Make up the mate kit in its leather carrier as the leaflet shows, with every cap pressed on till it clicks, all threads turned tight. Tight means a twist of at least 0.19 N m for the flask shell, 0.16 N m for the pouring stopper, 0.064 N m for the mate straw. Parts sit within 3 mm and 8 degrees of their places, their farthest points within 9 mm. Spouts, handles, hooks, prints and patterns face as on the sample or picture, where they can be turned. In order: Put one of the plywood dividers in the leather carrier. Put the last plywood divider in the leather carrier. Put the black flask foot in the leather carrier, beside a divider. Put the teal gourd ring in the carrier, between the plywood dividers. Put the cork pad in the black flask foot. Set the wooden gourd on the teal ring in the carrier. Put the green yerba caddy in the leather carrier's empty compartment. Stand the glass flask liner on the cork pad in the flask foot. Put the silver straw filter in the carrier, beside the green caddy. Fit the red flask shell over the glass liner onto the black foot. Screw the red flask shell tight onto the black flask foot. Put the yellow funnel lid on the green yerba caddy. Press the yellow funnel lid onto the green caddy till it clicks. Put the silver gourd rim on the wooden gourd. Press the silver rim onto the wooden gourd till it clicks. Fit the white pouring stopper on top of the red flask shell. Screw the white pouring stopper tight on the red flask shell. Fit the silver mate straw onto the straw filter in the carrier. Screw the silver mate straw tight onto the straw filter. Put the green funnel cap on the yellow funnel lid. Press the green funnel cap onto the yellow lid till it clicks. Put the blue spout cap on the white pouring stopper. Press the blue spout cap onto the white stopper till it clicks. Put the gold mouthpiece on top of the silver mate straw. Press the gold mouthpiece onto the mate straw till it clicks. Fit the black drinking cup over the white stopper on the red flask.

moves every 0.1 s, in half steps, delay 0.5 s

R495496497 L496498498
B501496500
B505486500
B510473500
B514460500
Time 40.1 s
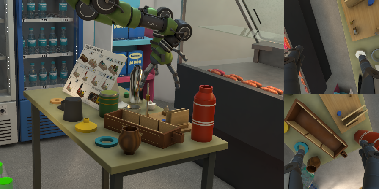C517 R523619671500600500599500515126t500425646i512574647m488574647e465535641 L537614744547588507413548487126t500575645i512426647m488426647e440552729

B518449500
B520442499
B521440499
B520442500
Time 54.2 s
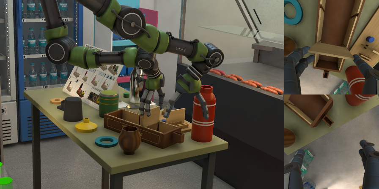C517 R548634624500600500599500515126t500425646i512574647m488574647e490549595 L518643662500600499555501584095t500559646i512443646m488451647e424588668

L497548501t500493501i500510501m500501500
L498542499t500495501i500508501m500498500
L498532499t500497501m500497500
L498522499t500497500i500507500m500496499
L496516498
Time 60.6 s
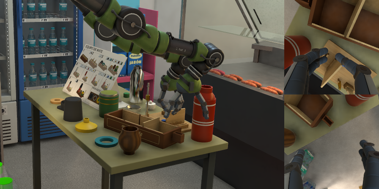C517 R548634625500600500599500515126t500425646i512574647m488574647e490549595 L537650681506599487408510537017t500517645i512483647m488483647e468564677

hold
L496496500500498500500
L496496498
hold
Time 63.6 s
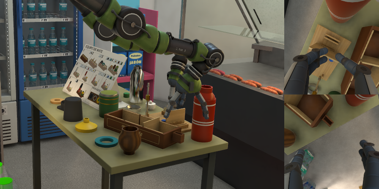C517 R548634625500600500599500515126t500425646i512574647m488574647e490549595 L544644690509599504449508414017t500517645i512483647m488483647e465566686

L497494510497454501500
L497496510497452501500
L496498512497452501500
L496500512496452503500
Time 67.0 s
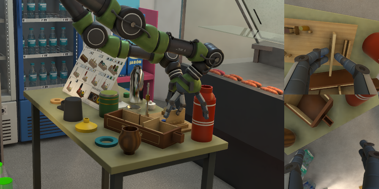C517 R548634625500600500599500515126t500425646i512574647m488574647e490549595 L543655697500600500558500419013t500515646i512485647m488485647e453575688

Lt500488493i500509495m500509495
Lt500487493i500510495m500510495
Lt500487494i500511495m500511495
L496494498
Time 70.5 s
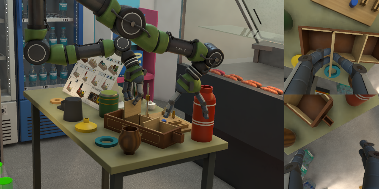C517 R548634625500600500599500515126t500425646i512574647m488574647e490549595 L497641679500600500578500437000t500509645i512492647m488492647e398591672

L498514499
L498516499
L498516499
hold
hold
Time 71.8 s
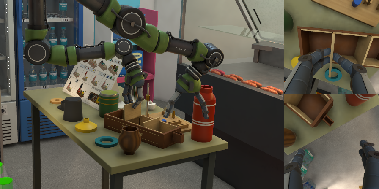C517 R548634624500600500599500515126t500425646i512574647m488574647e490549595 L497645679498600504578504437000t500509645i512492647m488492647e399591672

L498542499
L498532499500500500500
L499522497
L498516499
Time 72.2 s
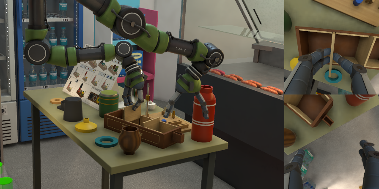C517 R548634624500600500599500515126t500425646i512574647m488574647e490549595 L497648679497600504578505437000t500509645i512492647m488492647e399591672

L498510499
hold
hold
hold
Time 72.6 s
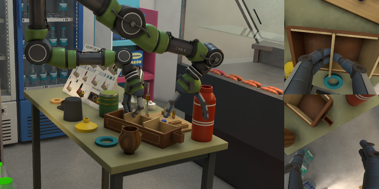C517 R548634624500600500599500515126t500425646i512574647m488574647e490549595 L497655679497600504578505437000t500509645i512492647m488492647e399591673

Lt500494498i500506498m500506498
Lt500499500i500501500m500501500
Lt500501500i500498500m500498500
Lt500503500i500497500m500497500
Lt500504499i500496499m500496499
Lt500506500i500495500m500495500
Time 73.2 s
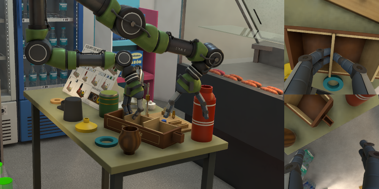C517 R548634624500600500599500515126t500425646i512574647m488574647e490549595 L497657679497600504578505437001t500509645i512492647m488492647e400591673

Lt500504500i500496500
Lm500497500
L498488499
L498470499
L499456497
L499454497
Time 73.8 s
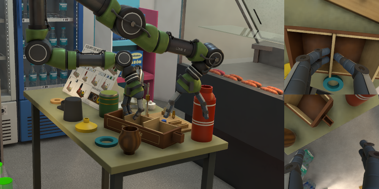C517 R548634625500600500599500515126t500425646i512574647m488574647e490549595 L497657679497600504578505437010t500514645i512487647m488487647e400591673

L499464497
L498478499
hold
hold
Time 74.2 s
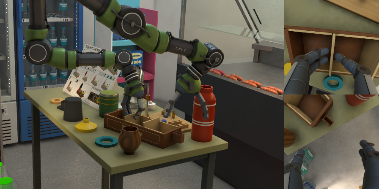C517 R548634624500600500599500515126t500425646i512574647m488574647e490549595 L497655679497600504578505437014t500516645i512485647m488485647e400591673

hold
hold
L496480498504500502500t500502500i500498500m500498500
L496456500504500504500
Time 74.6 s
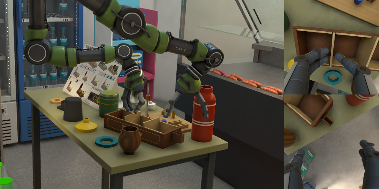C517 R548634624500600500599500515126t500425646i512574647m488574647e490549595 L497649679497600504578505437014t500516645i512485647m488485647e399591672

L487424507510500507500
L477402515514502512500t500501500
L457394532519508516500
L438400548522514520500
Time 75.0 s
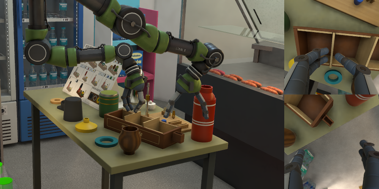C517 R548634625500600500599500515126t500425646i512574647m488574647e490549595 L497649679497600504578505437015t500516645i512485647m488484647e399591673

L422424566523524521500
L413450580523532521500
L411480585521538517500
L414500587517542515500
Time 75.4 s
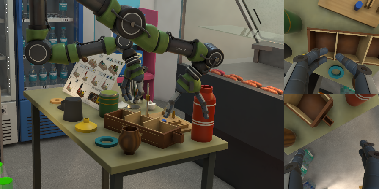C517 R548634624500600500599500515126t500425646i512574647m488574647e490549595 L495636681493599510577512437018t500518645i512483647m488483647e400591673

L419516583515546514500
L425524579514546512500
L431532575511548510500
L436534571510548507500
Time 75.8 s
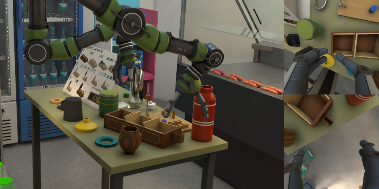C517 R548634624500600500599500515126t500425646i512574647m488574647e490549595 L482624693485596525565528430019t500518645i512483647m488483647e399591672

L438538567508548506500
L441538565508548506500
L443540561506548505500
L446540558506548505500
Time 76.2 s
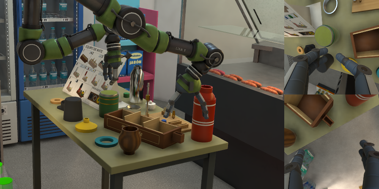C517 R548634625500600500599500515126t500425646i512574647m488574647e490549595 L469626707486592537542539418019t500518645i512483647m488483647e392591669

L447540556504548504500
L449538553503548504500
L450538551503548504500
L452538548502550505500
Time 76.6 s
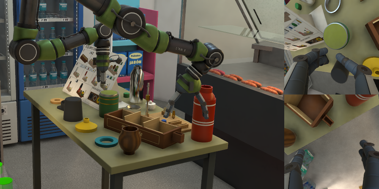C517 R548634624500600500599500515126t500425646i512574647m488574647e490548595 L458633719494590543517543411019t500518645i512483647m488483647e388590664

L453536546500550504500
L454534544499550506500
L454532539497548505500
L454530538496548507500
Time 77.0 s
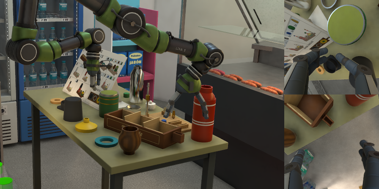C517 R548634624500600500599500515126t500425646i512574647m488574647e490548595 L450640729505589545490545411019t500518645i512483647m488483647e388589659

L454528535496548507500
L454526533496548509500
L454522529496546509500
L454520524493546510500
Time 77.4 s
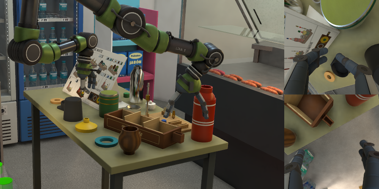C517 R548634624500600500599500515126t500425646i512574647m488574647e490548595 L442646737515590541464544418019t500518645i512483647m488483647e391589657

L454518520492546512500
L454516517491546513500
L455512514492546516500
L453508510490544520500
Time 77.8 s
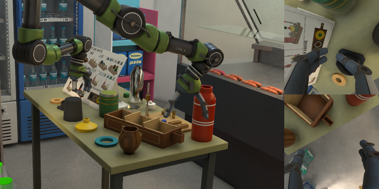C517 R548634625500600500599500515126t500425646i512574647m488574647e490548595 L435651743523592533440540430019t500518645i512483647m488483647e395590659

L453504504491542522500
L453502499490540524500
L454500493489538526500
L456498489488536530500
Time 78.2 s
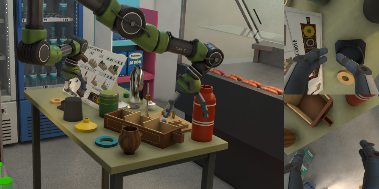C517 R548634625500600500599500515126t500425646i512574647m488574647e490548595 L427655747524594522421533448019t500518645i512483647m488483647e398590662

L459498484488534534500
L461500483488530537500
L469506482491524536500
L478510487493518532500
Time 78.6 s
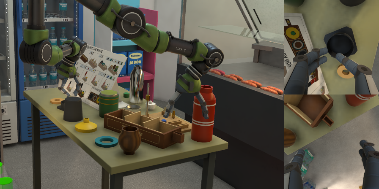C517 R548634625500600500599500515126t500425646i512574647m488574647e490548595 L419656748516598511407519468019t500518645i512483647m488483647e399591665

L487514489494512526500
L494512495496508518500
L497508496497504510500
hold
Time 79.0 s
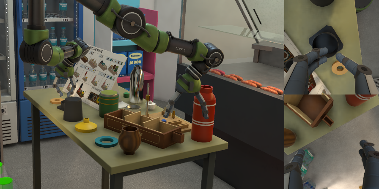C517 R548634625500600500599500515126t500425646i512574647m488574647e490548595 L412656745498600502401498486019t500518645i512483647m488483647e399591666

hold
hold
L496516498
L496532498
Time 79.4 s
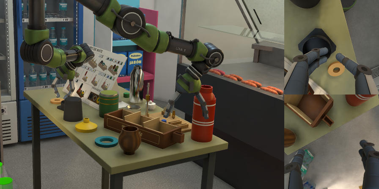C517 R548634625500600500599500515126t500425646i512574647m488574647e490548595 L410658744483599499402483494019t500518645i512483647m488483647e399591668

L496542498
L498538499
L498524499
hold
hold
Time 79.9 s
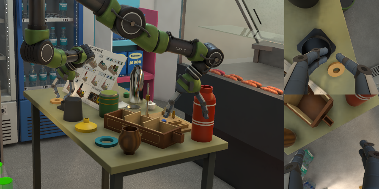C517 R548634625500600500599500515126t500425646i512574647m488574647e490548595 L409659744482598499402482494019t500518645i512483647m488483647e400591668

hold
L498500499t500496500i500505500m500504500
Li500506500m500505500
Lt500496500i500506500m500505500
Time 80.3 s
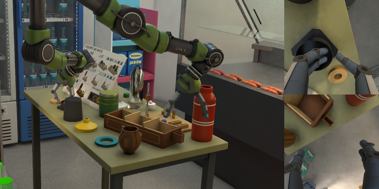C517 R548634625500600500599500515126t500425646i512574647m488574647e490548595 L409666744482598499402482494019t500518645i512483647m488483647e400591670

Lt500496500i500506500m500505500
Lt500496500i500506500m500505500
Lt500496500i500506499m500505500
Lt500498500i500502499m500505500
Lt500499500i500502499m500501500
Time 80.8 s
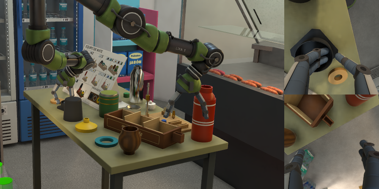C517 R548634625500600500599500515126t500425646i512574647m488574647e490548595 L409666744483598499402483494013t500516645i512486647m488485647e400591670

L499500497t500493497i500506498m500504498
Lt500488494i500511496m500508496
Lt500484492i500513494m500512494
L498496499
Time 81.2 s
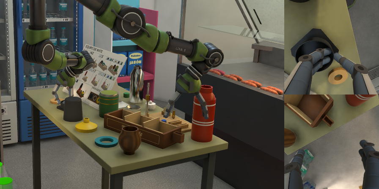C517 R548634625500600500599500515126t500425646i512574647m488574647e490548595 L409666744483598499402483494004t500512646i512492647m488491647e400591670

L498482499i500513494
L498464499
L499446497
L499436497500502500500
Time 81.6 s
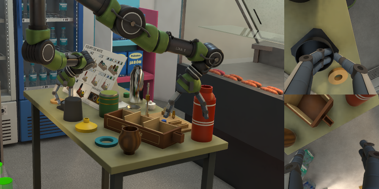C517 R548634625500600500599500515126t500425646i512574647m488574647e490548595 L409666744483598499402483494001t500511645i512493647m488492646e400591670

L502430496498512499500
L506426496498526499500
L516424495498536499500
L527424495501544498500
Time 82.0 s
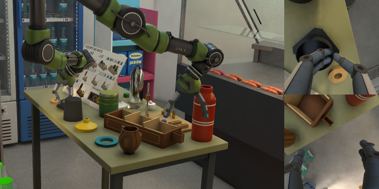C517 R548634625500600500599500515126t500425646i512574647m488574647e490548595 L409664744483598499402483494000t500510644i512494647m488493646e400591669

L536426491501546498500
L543430490499548497500
L550436485499546497500t500488495
L555442483499546497500
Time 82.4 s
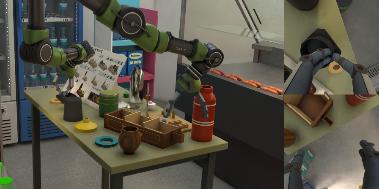C517 R548634625500600500599500515126t500425646i512574647m488574647e490548595 L410653744483599500401483500000t500509644i512493647m488492646e399591667

L563450477499546497500
L568454471499548497500
L575460466497548496500
L580464460497548496500
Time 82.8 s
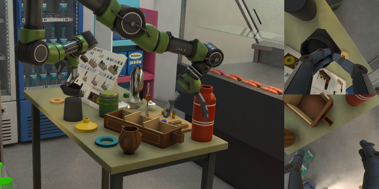C517 R548634625500600500599500515126t500425646i512574647m488574647e490548595 L416640743484599504405484526000t500509644i512493647m488492646e395590663

L588472452497546496500
L593478443497546496500
L600488434496546498500
L604496426496546498500
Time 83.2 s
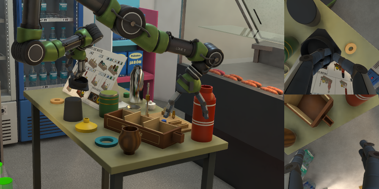C517 R548634625500600500599500515126t500425646i512574647m488574647e490548595 L426631740487599507416485551000t500509644i512493647m488492646e392590662

L604504420497544496500
L603510415497540496500
L601518414497538496500
L598524410496536498500
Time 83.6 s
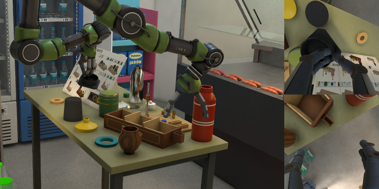C517 R548634625500600500599500515126t500425646i512574647m488574647e490548595 L441626732490599509433487573000t500509644i512493647m488492646e390590664

L594532410496534498500
L591536411495532497500
L578542418495530497500i500514493m500513494
L564544429496528498500
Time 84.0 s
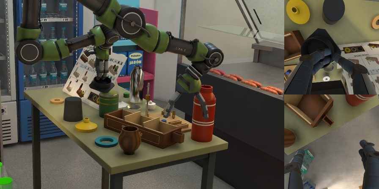C517 R548634625500600500599500515126t500425646i512574647m488574647e490548595 L457626721493599510452488587000t500509644i512493647m488492646e391590669

L545540451497522496500
L527534469497516496500
L512520484
L502510492498504499500
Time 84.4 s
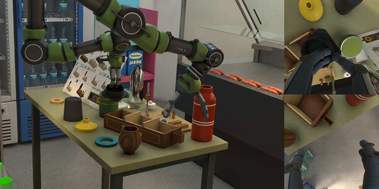C517 R548634625500600500599500515126t500425646i512574647m488574647e490549595 L476631705496599510474489596000t500509644i512493647m488493646e397591672

hold
hold
hold
L499504502501496498500
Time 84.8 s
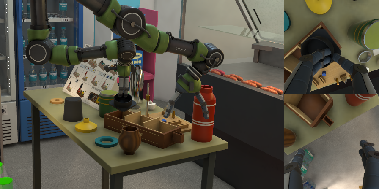C517 R548634624500600500599500515126t500425646i512574647m488574647e490549595 L485639695498600509488491599000t500509644i512493647m488493646e402591673

L499512502503492499500
L499528502
L498542499
L496552498502498501500
L497554496504500500500
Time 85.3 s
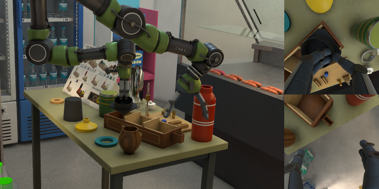C517 R548634624500600500599500515126t500425646i512574647m488574647e490549595 L486640694499600508490492599000t500509644i512493647m488493646e402591673

L499552497t500489496i500515493
L499546497
L499536497503500499500
L499526497
